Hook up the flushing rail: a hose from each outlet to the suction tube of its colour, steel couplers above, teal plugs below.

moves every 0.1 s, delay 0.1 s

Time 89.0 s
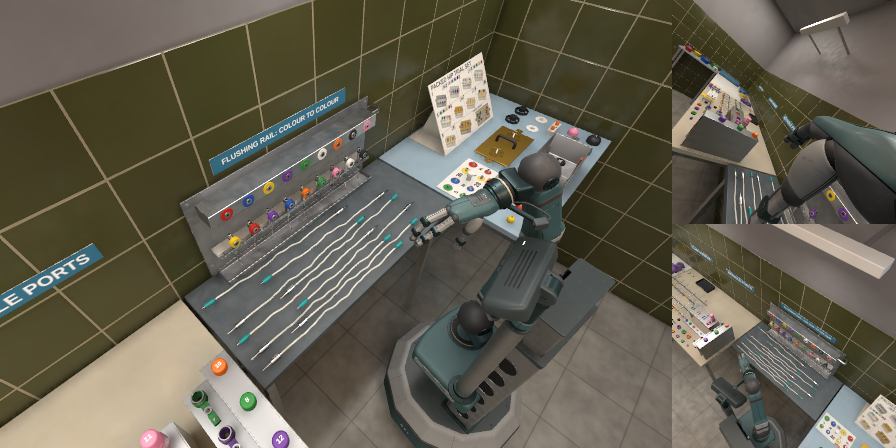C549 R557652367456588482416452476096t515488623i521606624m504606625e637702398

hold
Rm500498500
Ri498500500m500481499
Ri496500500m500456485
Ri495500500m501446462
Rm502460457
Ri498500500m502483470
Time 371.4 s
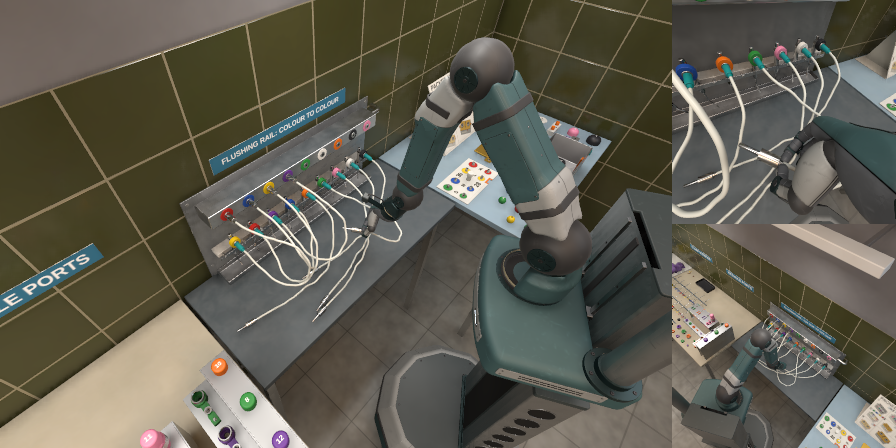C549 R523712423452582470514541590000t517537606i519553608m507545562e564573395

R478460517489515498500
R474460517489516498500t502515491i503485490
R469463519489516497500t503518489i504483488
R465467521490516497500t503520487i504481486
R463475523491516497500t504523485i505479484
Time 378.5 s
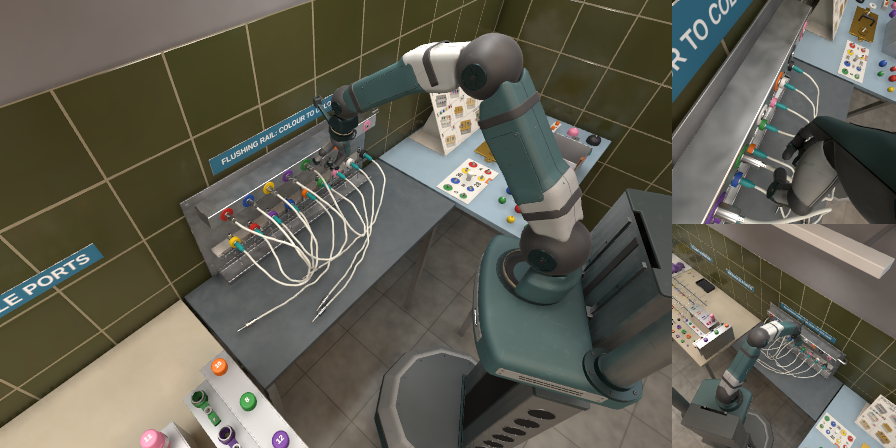C549 R493674451437575480561563548007t518531606i518563608m506544574e565571392

R509492457506482502500
R506496453506482502500
R504499452506482503500
R502501451507482503500
R501503451507482504500
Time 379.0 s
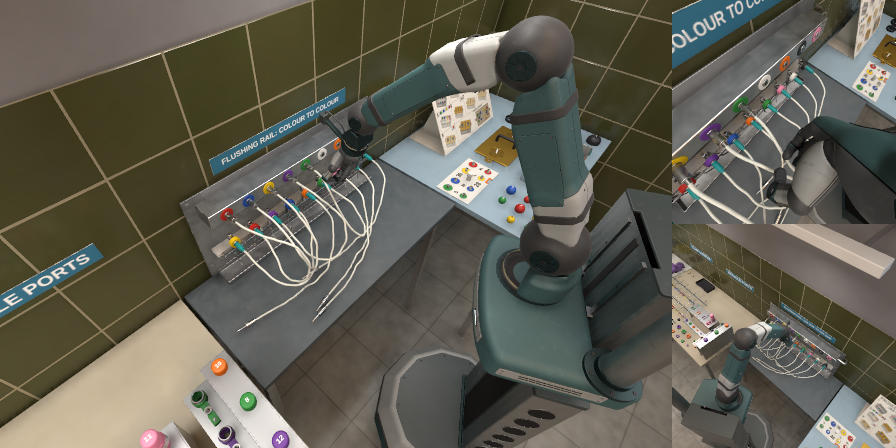C549 R499671429442576469539559571007t518531606i518563608m506544574e574560379

R499505451507483504500
R498507451506483504500
R497509451506482504500
R496510451506482505500
R495511452506482505500
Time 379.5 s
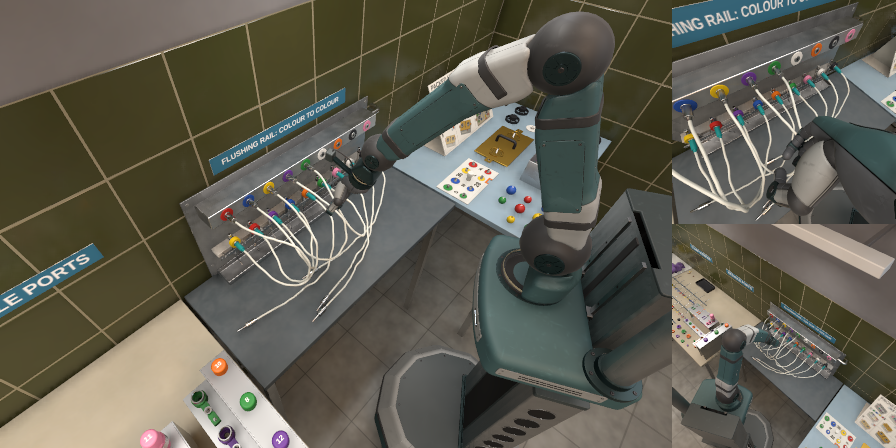C549 R499674404448576461510551586007t518531606i518563608m506544574e579556369

R494513454506483505500
R492516455506483505500
R491518455506483506500
R490520456506483506500
R488522458506483506500
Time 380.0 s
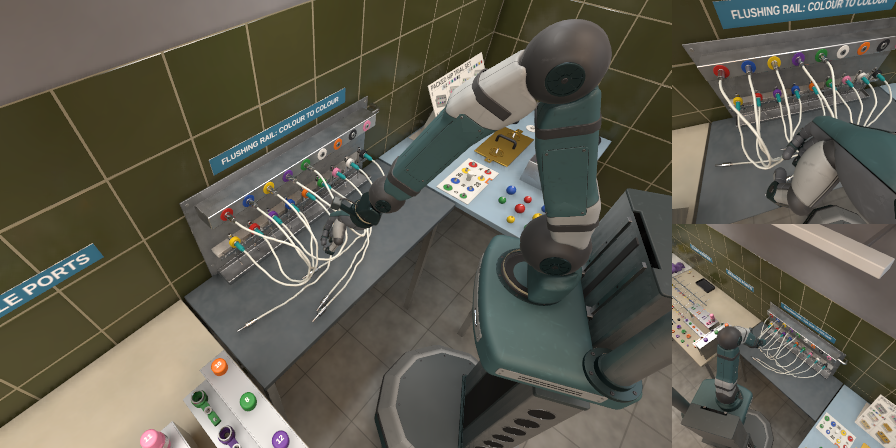C549 R496681380454576454477540589007t518531606i518563608m506544574e575557364

R486526461506483506500
R483529463507483506500
R479533466507483506500
R475539471508484506500
R471543480508486506500
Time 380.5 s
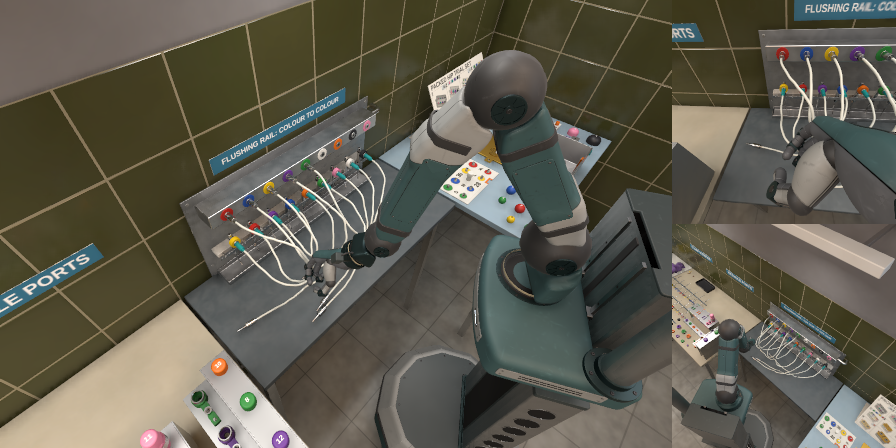C549 R489695361461578450446525581007t518531606i518563608m506544574e556566361

R468545489508488505500
R466544499509490503500
R465542508509492502500
R464540516508494500500
R464538523508495499500
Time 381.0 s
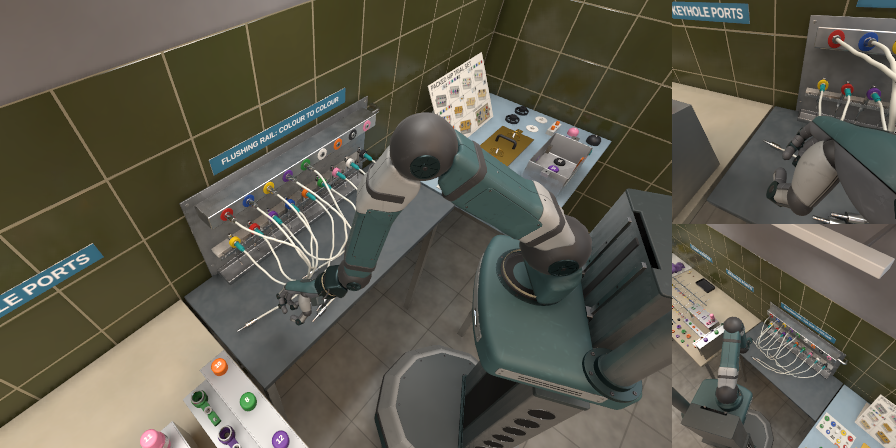C549 R473718356466583455429509570007t518531606i518563608m506544574e534588360

R465535528508496499500
R466533532507497498500
R469528531506498497500
R476520526505499498500
R486512518503499499500
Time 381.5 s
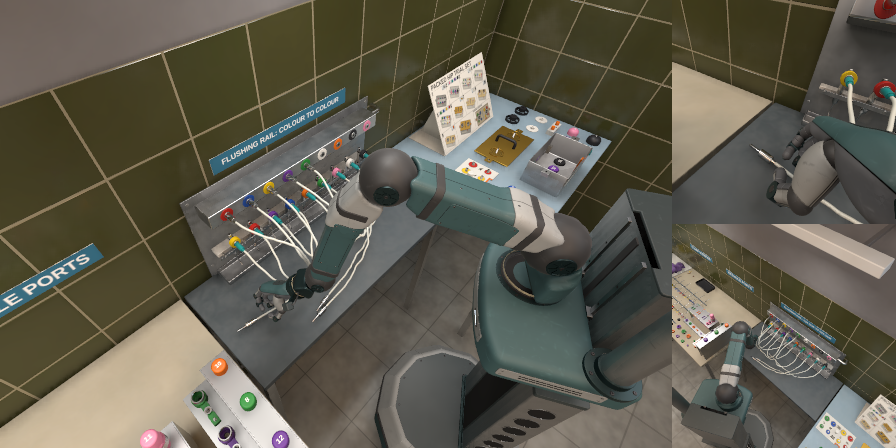C549 R455736369472589464424502565007t518531606i518563608m506544574e525608366

R494505510
hold
hold
hold
hold
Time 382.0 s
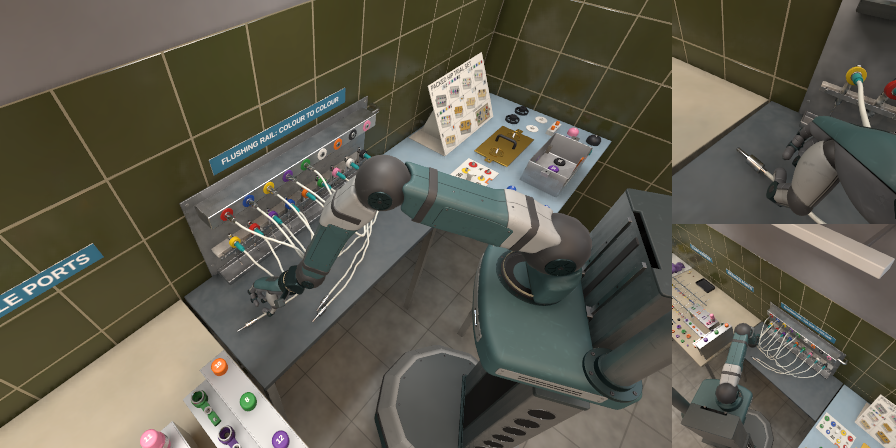C549 R451739373473591467423501564007t518531606i518563608m506544574e524612369

hold
R495507494500499499500
R490515488500498499500
R490519488500498500500
R493519491500498500500
R497517495
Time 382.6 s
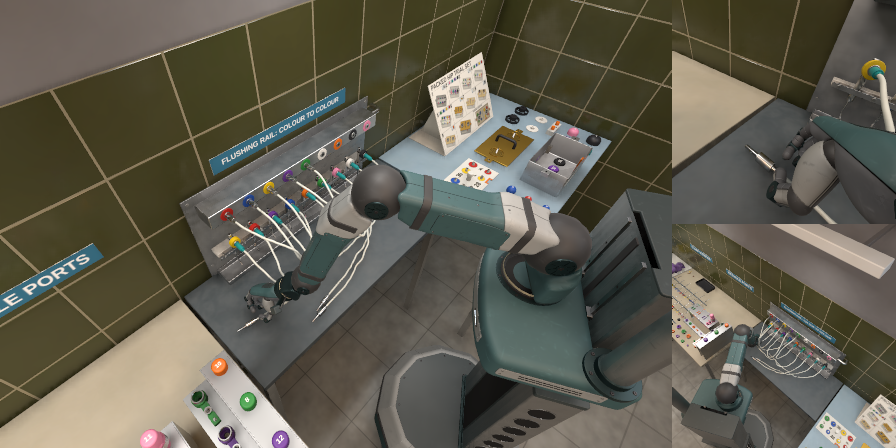C549 R448744370475591466422502563007t518531606i518563608m506544574e523618367

R500514498
R501508500
hold
hold
hold
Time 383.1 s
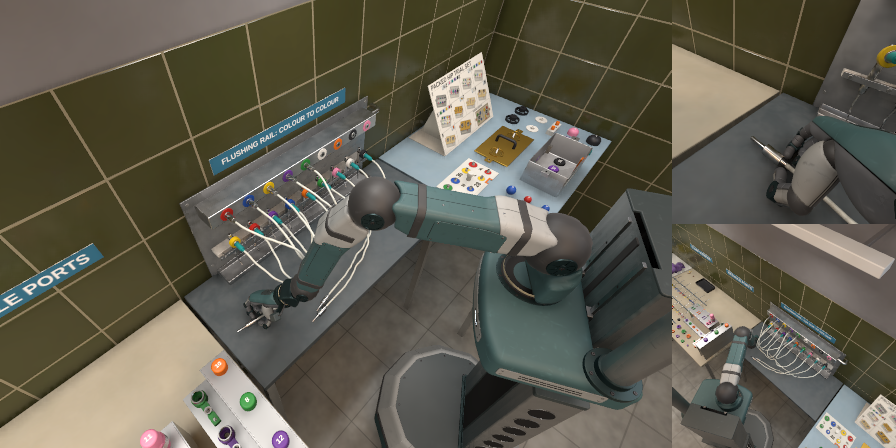C549 R447750369475591466421501562007t518531606i518562607m506544574e522623366

hold
Rt500504500i500496501
hold
R501503500i501496500
R501503499t500502500i501495500
Rt500498500i500500501
Rt500508496i501491496m500500499
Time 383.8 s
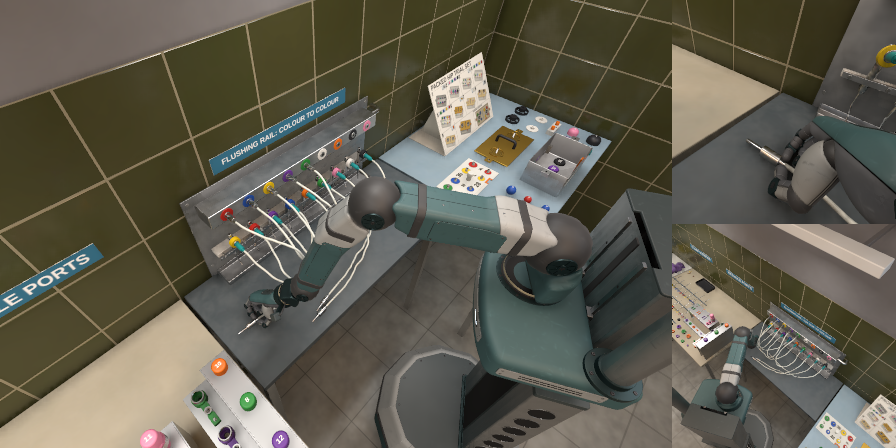C549 R448750369475591466421501562001t518535606i519558608m506544574e522623366

Rt502518489i503483489m500500497
Rt503525483i505478483
Ri505479484m500500497
Ri504480485m500500497
Rm500500497
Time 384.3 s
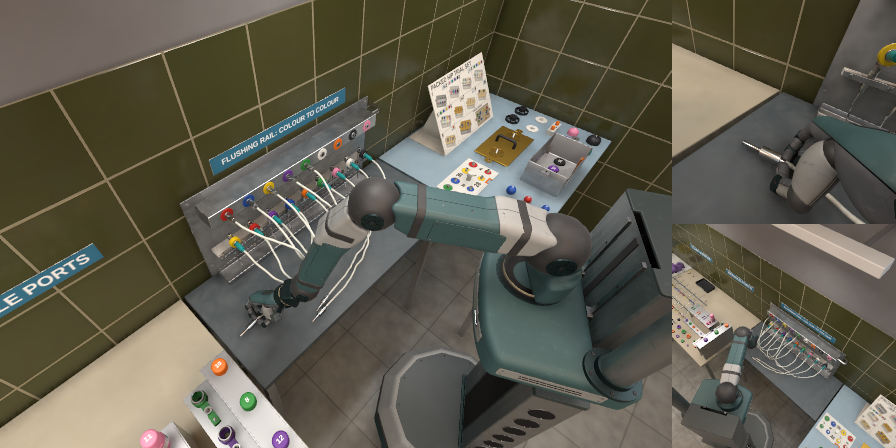C549 R448750369475591466421502562000t518538604i519554605m507544571e522623366

Rt503522485i504479486m500500497
Rt503523485i504478485m500500497
Rt503523484m500500497
R499499500
R499495500i505477483m500500497
